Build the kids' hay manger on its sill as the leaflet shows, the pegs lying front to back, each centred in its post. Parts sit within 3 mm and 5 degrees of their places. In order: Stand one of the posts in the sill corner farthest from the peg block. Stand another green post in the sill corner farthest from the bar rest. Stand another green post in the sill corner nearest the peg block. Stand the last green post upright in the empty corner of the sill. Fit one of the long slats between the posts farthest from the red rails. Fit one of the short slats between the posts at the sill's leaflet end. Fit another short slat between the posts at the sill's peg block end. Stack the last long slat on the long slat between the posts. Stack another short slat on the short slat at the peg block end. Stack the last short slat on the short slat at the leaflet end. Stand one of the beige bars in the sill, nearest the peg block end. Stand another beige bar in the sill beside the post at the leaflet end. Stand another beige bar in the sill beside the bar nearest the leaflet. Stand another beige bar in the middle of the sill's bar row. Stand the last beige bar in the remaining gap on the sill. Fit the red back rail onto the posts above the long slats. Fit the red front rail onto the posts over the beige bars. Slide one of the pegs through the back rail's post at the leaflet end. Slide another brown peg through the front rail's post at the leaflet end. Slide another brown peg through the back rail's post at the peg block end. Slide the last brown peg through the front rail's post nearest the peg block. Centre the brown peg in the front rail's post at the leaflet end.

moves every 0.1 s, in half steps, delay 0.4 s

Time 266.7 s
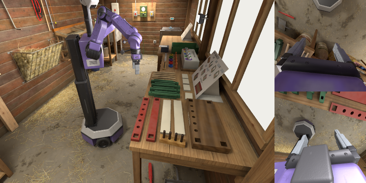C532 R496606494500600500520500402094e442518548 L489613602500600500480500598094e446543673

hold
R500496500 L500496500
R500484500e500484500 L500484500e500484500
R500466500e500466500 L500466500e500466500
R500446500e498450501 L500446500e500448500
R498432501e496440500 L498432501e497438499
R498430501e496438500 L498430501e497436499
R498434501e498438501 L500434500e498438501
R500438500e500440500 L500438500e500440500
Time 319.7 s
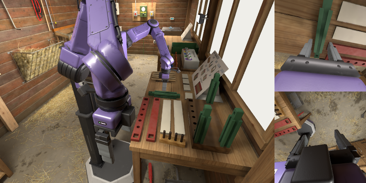C532 R487580316500600500467500406094e468491390 L549642487500600500481500402052e530542554

L500524500
hold
L500506500498500501480
hold
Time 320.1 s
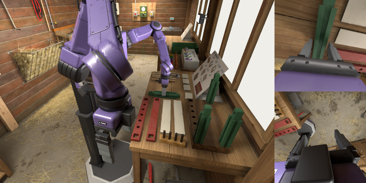C532 R488580316500600500467500406094e468491390 L550652487500600500481500402052e534545550

hold
hold
L500498500
L500492500
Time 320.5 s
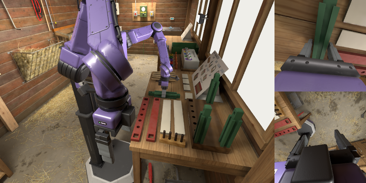C532 R487580316500600500467500406094e468491390 L550654487500600500481500402040e534546550

L500480500500500500490
L500460500
L498442501
L498426501
L500422500
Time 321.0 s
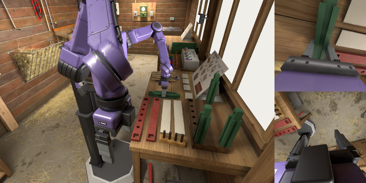C532 R488580316500600500467500406094e468491390 L550654487500600499481499402039e534546550

L499438498
hold
hold
hold
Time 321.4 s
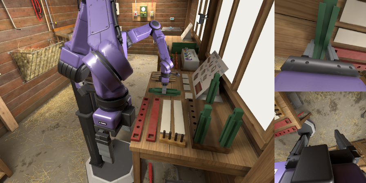C532 R487580316500600500467500406094e468491390 L550644487500600499481499402039e530542554

L500498500
hold
L504498498500502500500
L520492491500514500500
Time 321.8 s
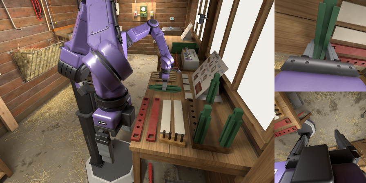C532 R487580316500600500467500406094e468491390 L550640487500600500481499402039e528541556

L541486480500528500500
L561478469501548497500
L573472461499562494500
L577468457500572485500
L576466460498576477500
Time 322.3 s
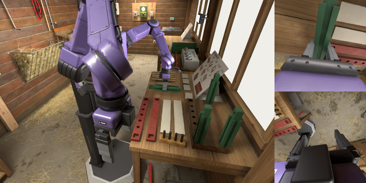C532 R487580316500600500467500406094e468491390 L551639486500600499478499402039e529541555

L571464462500578470500
L566464467503578466500
L561464469505578463500
L557466471509578461500
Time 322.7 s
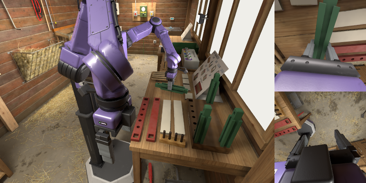C532 R488580316500600500467500406094e468491390 L562635481503600499449501414039e533537549

L553468470512576458500
L549468472516574456500
L545466474520574456500
L542468475524572455500
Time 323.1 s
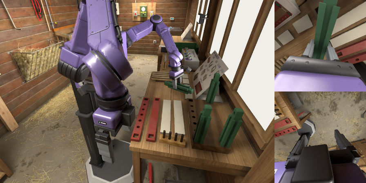C532 R488580316500600500467500406094e468491390 L573629475522597495417516446039e534532544

L540468476527570453500
L536470478529566452500
L534470478534564452500
L532470479536562452500
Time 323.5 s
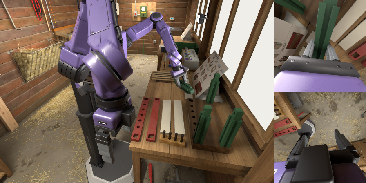C532 R488580316500600500467500406094e468491390 L579625471539592492409537479039e534529542

L531470480539560450500
L527472482543556448500
L525474482545554448500
L523476483548550446500
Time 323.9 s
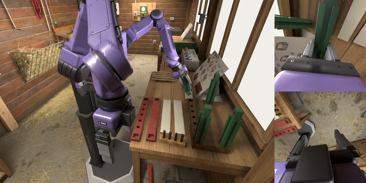C532 R488580316500600500467500406094e468491390 L586620468560579488424561522039e534523536

L521476484550546445500
L520478485553544446500
L517480484555540445500e511486401
L515484485556536445500e510492389
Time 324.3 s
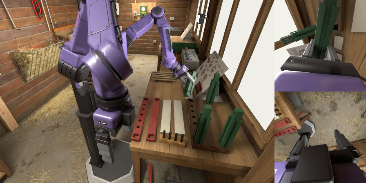C532 R488580316500600500467500406094e468491390 L590617465574566485449568552039e535520531

L513486485558532444500e508500374
L511488486560528443500e504510361
L507494486562522442500
L503498488560518443500
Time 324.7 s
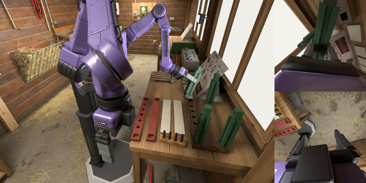C532 R488580316500600500467500406094e468491390 L593614463586548483483559579039e537516518

L500504489555514447500
L499508492547510453500
L495514493534504459500
L494516496522502466500
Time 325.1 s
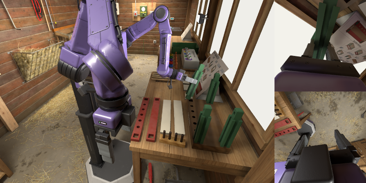C532 R488580316500600500467500406094e468491390 L595612461595523481512528595039e537519492

L494514496512500477500
hold
hold
hold
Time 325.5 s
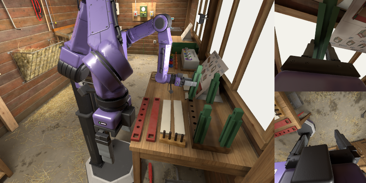C532 R487580316500600500467500406094e468491390 L594614460598506480520505598039e536525478

hold
hold
L499502503
L499506503
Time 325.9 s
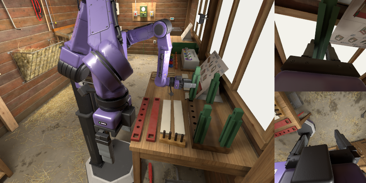C532 R487580316500600500467500406094e468491390 L594615460598500480520499598039e535532471

L497510503e507510506
L498514501e512514512
L498516501e516516517
L500518500e515518515
L500522500e513522510
L500526500
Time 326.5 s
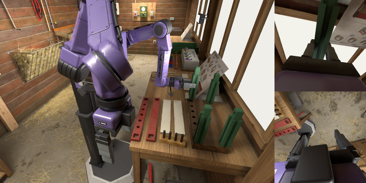C532 R487580316500600500467500406094e468491390 L594616460598500480520499598039e535532471

L500530500
L500528500500500500500
L500522500
L498516501
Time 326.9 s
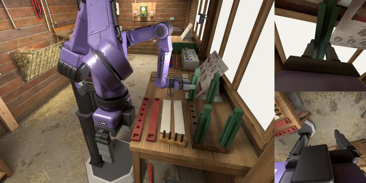C532 R487580316500600500467500406094e468491390 L594619460598500480520500598039e538535473

hold
hold
L500502500
hold
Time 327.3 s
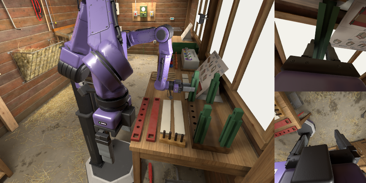C532 R488580316500600500467500406094e468491390 L594623460598500480520500598039e539540472

hold
L500500500500500500519
hold
hold
hold
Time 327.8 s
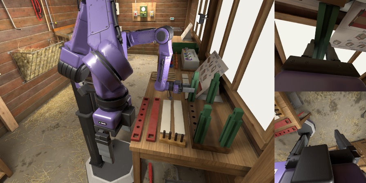C532 R487580316500600500467500406094e468491390 L594624460598500480520500598039e539540472

L498500501
L491500504
L483500505
L468500507
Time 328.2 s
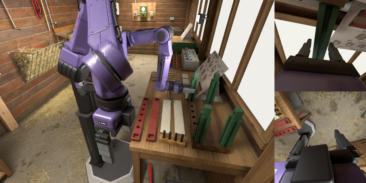C532 R488580316500600500467500406094e468491390 L594624460598500480520500598058e539540472

L458498508e498500495
L438492512e494496492
L424488511499500503500e497490499
L423496494490498517500e505476522
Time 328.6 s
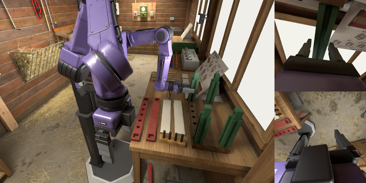C532 R487580316500600500467500406094e468491390 L593624460598500480520500598058e538540472

L428508470481498537510
L438520453469494553500
L445524445462492563500
L453524448455486568500
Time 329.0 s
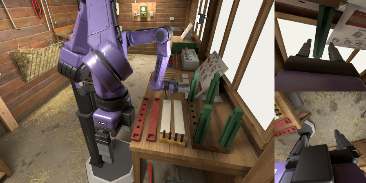C532 R488580316500600500467500406094e468491390 L583623462598501480520500598058e538539471

L459522450454482570500
L463522455454478570500
L464520459456474569500
L465522461458470569500
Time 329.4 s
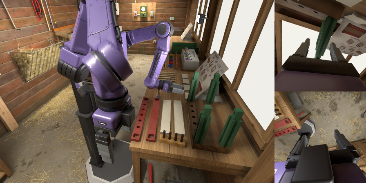C532 R487580316500600500467500406094e468491390 L574626457596520482515516598068e541534481

L464520463463466569500
L465520465464462568500
L464520468469458568500
L465520470473454567500
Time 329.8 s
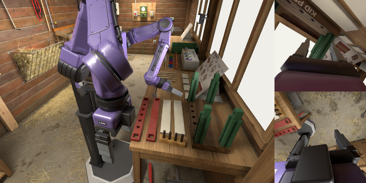C532 R487580316500600500467500406094e468491390 L567630449584552484491542590068e546535505

L463520470477450567500
L463522470481448565500e506552524
L460522469482444565500
L458524468488444562500
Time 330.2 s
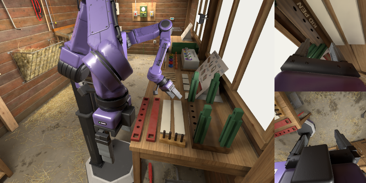C532 R487580316500600500467500406094e468491390 L562633444564576488457548577068e547541515

L455524467492444560500
L453524468497448554500
L456524469499454548500
L460522474502462539500
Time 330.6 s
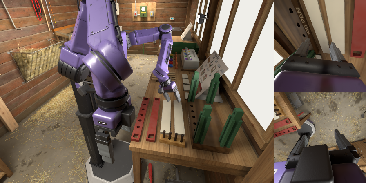C532 R487580316500600500467500406094e468491390 L556636440537593493424534555068e548548517

L464520479502470530500
L475514487502480519500
hold
hold
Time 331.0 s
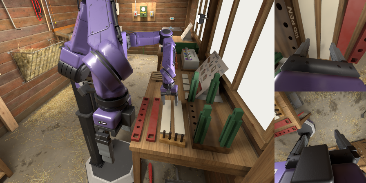C532 R488580316500600500467500406094e468491390 L551639435514599498407514534068e549554514

hold
hold
L499524498
L501548497
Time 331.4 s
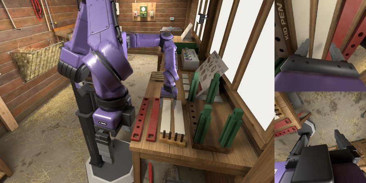C532 R487580316500600500467500406094e468491390 L546642433500600500402500521068e549558512

L501570497
L502576499
L500568500
L500554500
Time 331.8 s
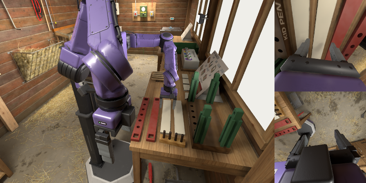C532 R487580316500600500467500406094e468491390 L546643433500600500402500520068e549558511

L500538500
L500522500
L498512501
L500506500500500500480
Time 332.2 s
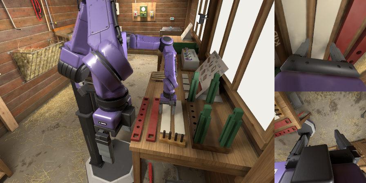C532 R488580316500600500467500406094e468491390 L546654432500600500402500520068e549563509

hold
hold
hold
L500500500
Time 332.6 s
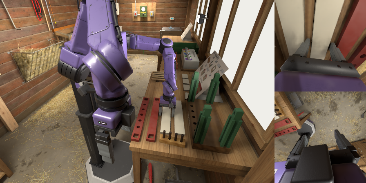C532 R487580316500600500467500406094e468491390 L546658432500600500402500520068e549566508

L500492500
L500480500500500500490
L500460500
L500442500
L500426500
L500420500
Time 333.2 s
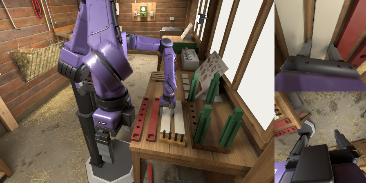C532 R488580316500600500467500406094e468491390 L546658432500600500402500520055e549566508

L498438501
hold
hold
hold
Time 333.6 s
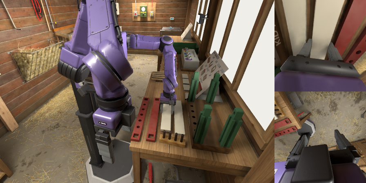C532 R487580316500600500467500406094e468491390 L546651432500600500402500520055e549562509

hold
hold
L510468489499500494500e501488497
L519436479496500486500
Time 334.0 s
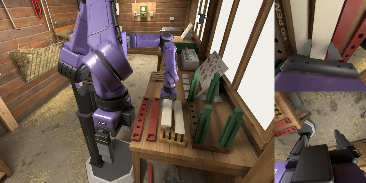C532 R487580316500600500467500406094e468491390 L546643432500600500402500520055e549558511

L533394466496500476500
L544366461494500466500
L556348458491500454500
L564340461489500446500
L572342464488500438500
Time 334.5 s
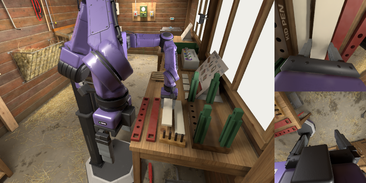C532 R488580316500600500467500406094e468491390 L547640431502600499402502520055e549556510

L579346472486500429500
L585356476484500424500e476418500
L591366479484500420500e476430500
L598380483483500418500
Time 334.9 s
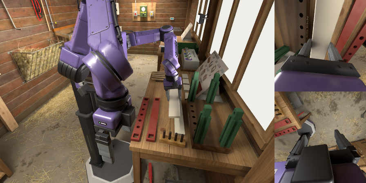C532 R488580316500600500467500406094e468491390 L555619425523597495405523520055e548544509

L605396485483500418500
L614416485483500416500
L621436482483500416500
L630460478483500418500
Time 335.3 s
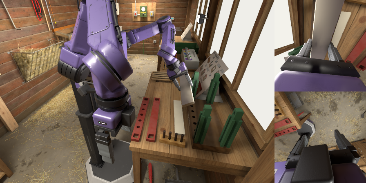C532 R487580316500600500467500406094e468491390 L567597421557581488420558517055e545530508

L637484473484500424500
L633506470486502434500
L622524468489502446500
L601532471493502459500
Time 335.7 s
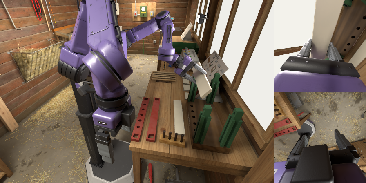C532 R487580316500600500467500406094e468491390 L586582418588543482458590509055e542525504

L576534475496502471500
L549524483
hold
L510508498
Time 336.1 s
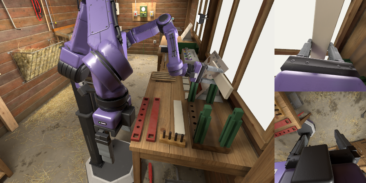C532 R488580316500600500467500406094e468491391 L607582414598510480490600501055e544533494

hold
hold
hold
hold
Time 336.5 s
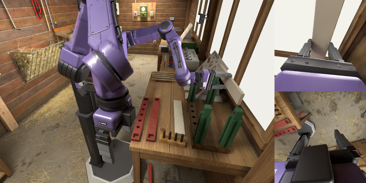C532 R488580316500600500467500406094e468491390 L614585411598500479500600500055e545538490

hold
L500502500499498498500
L500504500
L500514500
L499522498e505522496
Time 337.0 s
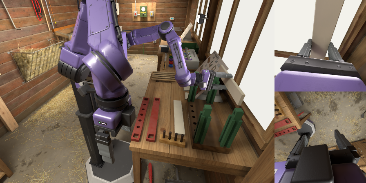C532 R488580316500600500467500406094e468491390 L615586411598500479500600500055e545538490

L498534501e506528493
L498542501e505530491
L498548501
L500548500
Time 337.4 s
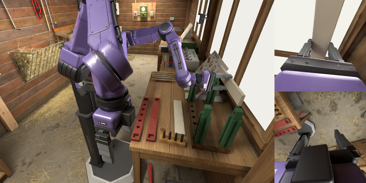C532 R487580316500600500467500406094e468491390 L615587411598499480501600500055e545539489

L500546500
L500540500
L498534501
L498532501
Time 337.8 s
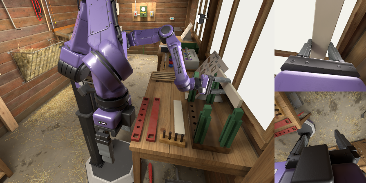C532 R488580316500600500467500406094e468491390 L615594411598499480501600500055e546544487

L498536501
L500544500
L500560500
L500574500
